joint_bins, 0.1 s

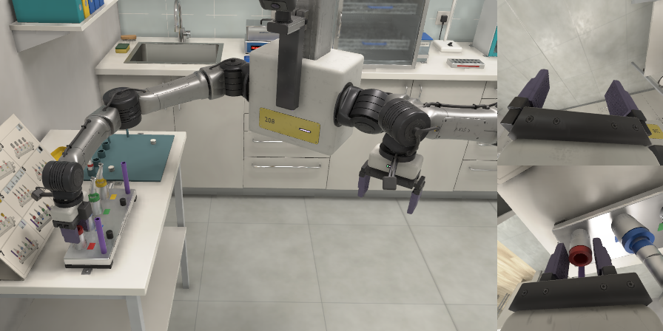R joints 85 32 -92 57 89 -84 92, 677 -297 78, 0 0 -100, -92 -39 0, 41. L joints 141 73 -122 116 110 -99 41, 399 398 303, 0 0 -100, 0 -100 0, 94. Torso joints 326. Base. Camera 1210 562 851, -72 -45 -53, -54 84 2

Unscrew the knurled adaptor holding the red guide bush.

128 128 129 128 128 128 135 112 128 128 128 128 128 128 128 255 128 128 128 128
